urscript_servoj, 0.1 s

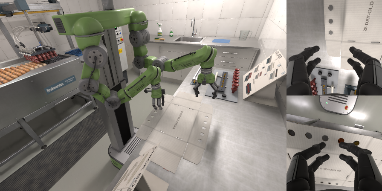R joints -47 -28 50 100 106 156 54, 325 21 39, 16 0 -99, -21 98 -3, 34, tips 19 -29 145, 18 20 143, -18 21 143, -18 -21 143. L joints -7 2 77 39 52 -139 61, 584 144 140, 16 1 -99, -99 -2 -16, 78, tips 18 47 147, 18 -47 147, -18 -47 147, -18 46 146. Torso joints 739. Base. Camera 634 -604 623, -47 67 -57, 84 53 -8
servoj([-0.8218, -0.4822, 0.8735, 1.7461, 1.8477, 2.7155, 0.9485]) # right
rq_move(187) # right
set_thumb([0.019, -0.029, 0.145]) # right
set_index([0.018, 0.020, 0.143]) # right
set_middle([-0.018, 0.021, 0.143]) # right
set_ring([-0.018, -0.021, 0.143]) # right
servoj([-0.1203, 0.0368, 1.3390, 0.6784, 0.9047, -2.4297, 1.0611]) # left
rq_move(97) # left
set_thumb([0.018, 0.047, 0.147]) # left
set_index([0.018, -0.047, 0.147]) # left
set_middle([-0.018, -0.047, 0.147]) # left
set_ring([-0.018, 0.046, 0.146]) # left
set_torso([0.739])
set_base([0.000, 0.000, 0.0000])

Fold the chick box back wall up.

servoj([-0.7355, -0.6321, 1.0028, 1.7503, 1.9060, 2.6403, 0.5359]) # right
rq_move(154) # right
set_thumb([0.019, -0.031, 0.147]) # right
set_index([0.018, 0.031, 0.146]) # right
set_middle([-0.018, 0.031, 0.146]) # right
set_ring([-0.018, -0.031, 0.146]) # right
servoj([-0.1693, 0.1968, 1.2204, 0.5532, 0.8825, -2.3909, 1.0855]) # left
rq_move(96) # left
set_ring([-0.018, 0.047, 0.146]) # left
set_base([0.000, 0.000, 0.0002])
